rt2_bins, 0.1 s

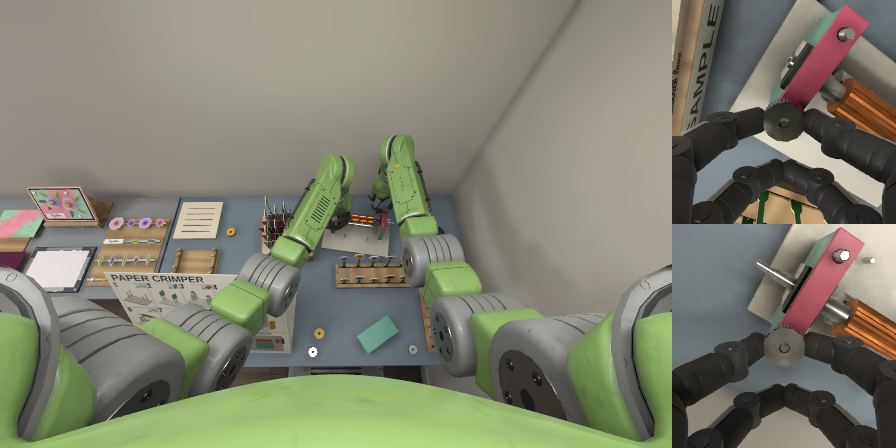R 589 -157 110, 0 0 -100, -39 92 0, 17, tips 19 -16 146, 18 17 145, -18 4 145, -18 -5 145. L 521 -1 111, -1 0 -100, 40 -92 0, 18, tips 19 17 145, 18 -17 146, -18 -5 145, -18 5 145. Base. Head 0 62. Camera 100 -1 895, 47 0 -88, 0 -100 0

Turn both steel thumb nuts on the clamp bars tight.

0 128 127 128 128 128 119 250 128 128 128 128 128 128 128 128 128 128 128 128 128 129 129 128 128 119 250 128 128 128 128 128 128 128 128 128 128 128 128 128 128 128 128 128
